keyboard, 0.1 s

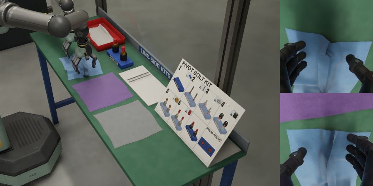R -304 1178 1633, -1 100 0, -90 -1 -43, 80, tips 0 -49 145, 23 48 147, 0 48 146, -23 47 147. L -382 1179 1791, -1 100 0, 90 1 44, 79, tips 0 49 145, 23 -48 147, 0 -48 147, -23 -48 147. Base. Camera 1224, 0 64 77, 100 0 0

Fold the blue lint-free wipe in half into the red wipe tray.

R> f1
